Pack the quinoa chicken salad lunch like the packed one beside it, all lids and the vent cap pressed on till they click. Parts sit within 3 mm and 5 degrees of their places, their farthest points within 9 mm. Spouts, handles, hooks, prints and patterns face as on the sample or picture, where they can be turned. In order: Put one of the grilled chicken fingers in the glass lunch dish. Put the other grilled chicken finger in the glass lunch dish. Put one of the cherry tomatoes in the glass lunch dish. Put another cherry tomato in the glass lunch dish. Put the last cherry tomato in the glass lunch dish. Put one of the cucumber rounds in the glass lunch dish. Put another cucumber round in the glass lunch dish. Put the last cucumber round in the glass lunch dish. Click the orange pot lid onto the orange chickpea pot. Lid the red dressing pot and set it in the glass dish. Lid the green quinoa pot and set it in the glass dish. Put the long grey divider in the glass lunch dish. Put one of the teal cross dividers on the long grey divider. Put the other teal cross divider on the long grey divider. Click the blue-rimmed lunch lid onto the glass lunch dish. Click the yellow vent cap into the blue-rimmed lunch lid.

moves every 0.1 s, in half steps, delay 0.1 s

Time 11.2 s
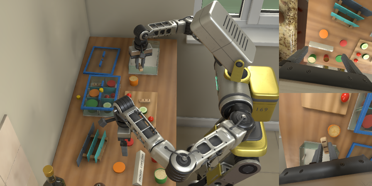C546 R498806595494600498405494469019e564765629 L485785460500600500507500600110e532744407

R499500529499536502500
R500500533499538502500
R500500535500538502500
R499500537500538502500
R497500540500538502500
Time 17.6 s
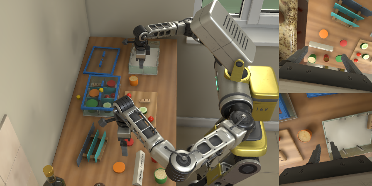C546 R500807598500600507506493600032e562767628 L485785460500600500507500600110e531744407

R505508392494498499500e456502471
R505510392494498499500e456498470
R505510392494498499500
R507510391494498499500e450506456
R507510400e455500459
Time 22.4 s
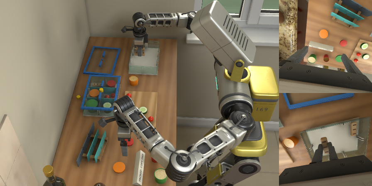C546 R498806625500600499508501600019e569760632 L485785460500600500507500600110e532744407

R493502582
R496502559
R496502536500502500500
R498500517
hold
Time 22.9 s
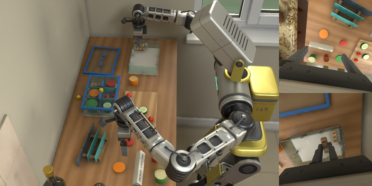C546 R496807644500600500510500600019e567760631 L485785460500600500507500600110e532744407

hold
hold
hold
R500510500
R500520500
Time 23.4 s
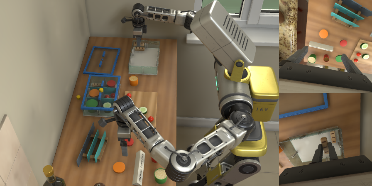C546 R496807645500600500510500599019e567759631 L485785460500600500507500600110e532744407

R500536500
R500546500
R500552500
R500548500
R500536500
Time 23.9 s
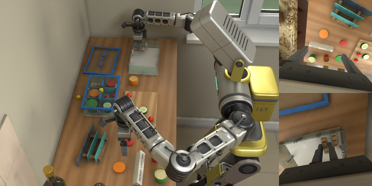C546 R496816645500600500510500599019e567762631 L485785460500600500507500600110e531744407

R500524500
R500512500
R500508500
hold
R500500500500500500504
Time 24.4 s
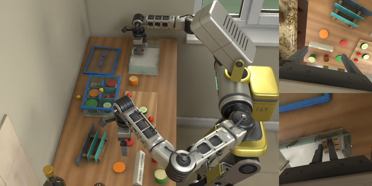C546 R496822645500600500510500599019e567764631 L485785460500600500507500600110e532744407

R500500500
hold
hold
R500490500
R500482500
R500480500
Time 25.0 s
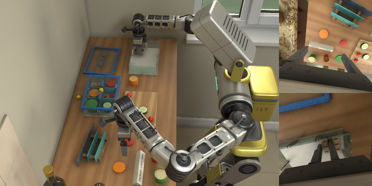C546 R496821645500600500510500599023e567764631 L485785460500600500507500600110e532744407

R500484498
R500488490
R499494480500500500484
R498500474
R497504472e502494501
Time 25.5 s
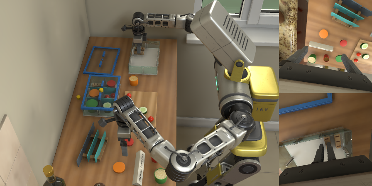C546 R496818643500600500510500599012e567763631 L485785460500600500507500600110e532744407

R498506482
R498508492
R500514498
R500518500
R501514506
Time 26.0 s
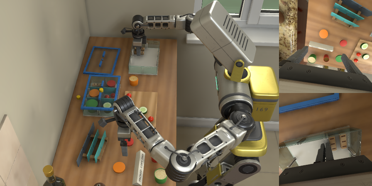C546 R496820639500600500510500599004e568763631 L485785460500600500507500600110e532744407

R500510510
R501504512
R500500510
R502498508
R501500506
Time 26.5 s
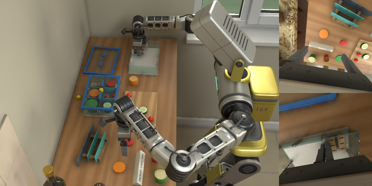C546 R496822641500600500510500599004e567764631 L485785460500600500507500600110e532744407

hold
hold
hold
R500488500
R500472500
R500448500
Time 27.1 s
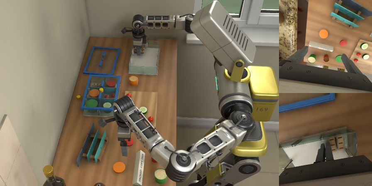C546 R496821642500600500510500599004e567763631 L485785460500600500507500600110e532744407

R499434496
R496442484500504500500
R494464468500508500500
R490484441500516500500
R488494416500522500534
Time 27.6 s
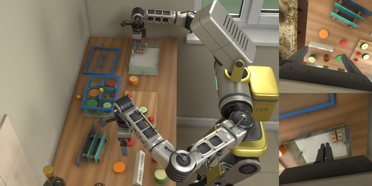C546 R495808637500600500515500599004e567760631 L485785460500600500507500600110e532744407

R486498398500526500500
R484498393500528500500
R482498391500530498500
R482498391500530498500
R482500391500530500500
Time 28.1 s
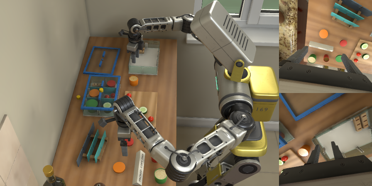C546 R492807613500600500536500593038e561762628 L485785460500600500507500600110e531744407

R484500393498530500500
R484502393498530500500
R484504391500528500500
R484504391500528500500
R484504393500528500500
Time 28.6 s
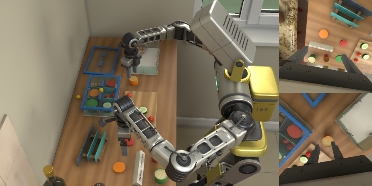C546 R487808581500600500561500579038e549765619 L485785460500600500507500600110e531744407

R484506401500526500500
R487506413498524500500
R491504436498518500500
R493502461500512500500
R496502483
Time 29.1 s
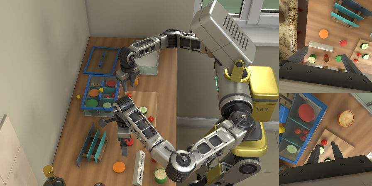C546 R484809559500600500575500566038e538767606 L485785460500600500507500600110e531744407

hold
hold
hold
R502510500
R502522500
R502536500
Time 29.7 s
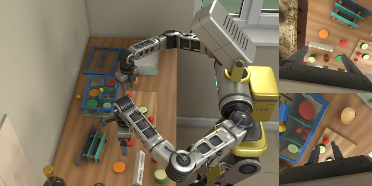C546 R484810557500600500577500564038e537768604 L485785460500600500507500600110e531744407

R500544500
R500540500
R500528500
R500514500
R500508500
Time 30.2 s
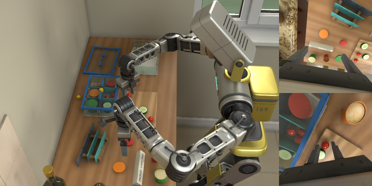C546 R484819557500600500577500564038e538772604 L485785460500600500507500600110e532744407

R500504500
hold
R500500500498500500485
hold
R500500500500500500500
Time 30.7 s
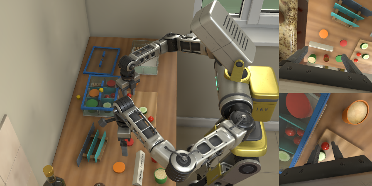C546 R484820557500600500577500564036e538772604 L485785460500600500507500600110e532744407

hold
hold
hold
R500488500
R503474503
R512462524500494500500
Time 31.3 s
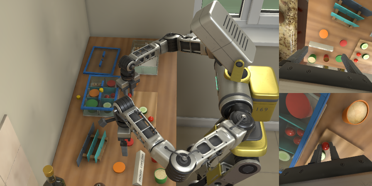C546 R484819557500600500577500564024e538772604 L485785460500600500507500600110e532744407

R522456548500488500500
R534458572500484500500
R543464584500482500500
R547474594500480498500
R548482595500478498500
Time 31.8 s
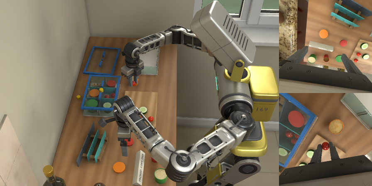C546 R489810569500600500571500570024e546767616 L485785460500600500507500600110e532744407

R548486595500480500500
R548488595500480500500
R548494595500480500500
R548498597502478500500
R548500597502478500500
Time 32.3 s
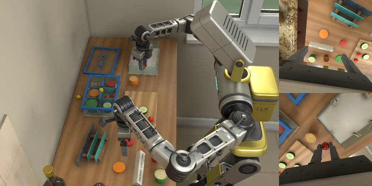C546 R503805597500600499555501584024e566763630 L485785460500600500507500600110e532744407

R548502595500480498500
R544504588500482498500
R539504577500484500500
R528502555502488500500
R517502535502492500500
